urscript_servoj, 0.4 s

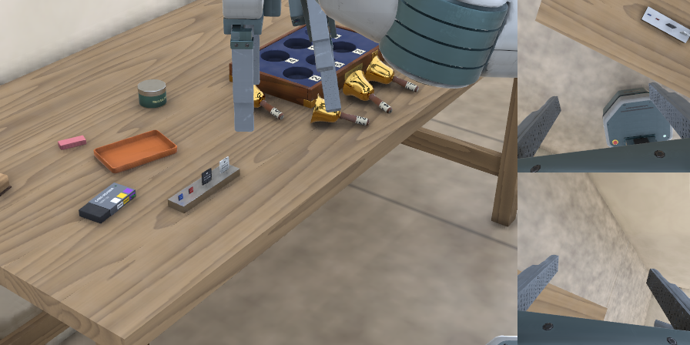R joints 90 41 -93 112 -56 42 -122, 526 22 221, -13 80 -58, 13 59 79, 128. L joints 107 34 -93 91 104 -96 57, 640 190 280, 0 0 -100, 0 -100 0, 128. Torso joints 675. Camera 564 1239 808, 5 -85 -52, -100 -5 -1
servoj([1.5734, 0.7090, -1.6197, 1.9540, -0.9793, 0.7285, -2.1255]) # right
rq_move(0) # right
servoj([1.8612, 0.5962, -1.6151, 1.5865, 1.8111, -1.6842, 0.9987]) # left
rq_move(0) # left
set_torso([0.675])

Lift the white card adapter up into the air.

servoj([1.4351, 0.6135, -1.6139, 2.0416, -0.7763, 0.2448, -2.0648]) # right
servoj([1.8602, 0.5979, -1.6155, 1.5900, 1.8104, -1.6830, 1.0004]) # left
